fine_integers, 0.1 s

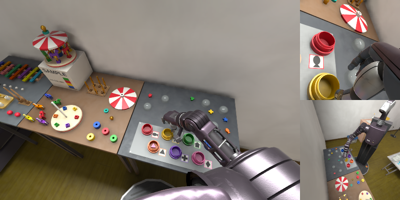R 357 -205 70, 0 1 -100, 94 34 0, 26, tips 13 13 104, 12 66 105, 5 37 62, -8 34 56, -18 33 50. Base. Head -20 54. Camera 118 -28 678, 55 -20 -81, -34 -94 0
35701,-20468,7030,-18012,-25666,-83,2589,1256,1277,10449,1246,6591,10536,549,3663,6248,-794,3380,5588,-1774,3273,5004,0,0,0,-3519,9489

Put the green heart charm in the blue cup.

38611,-25364,6712,-18055,-25684,-77,2266,1252,1507,10464,1256,6387,10555,551,3661,6238,-795,3383,5602,-1762,3292,4985,-14,4,-3,-3496,9474
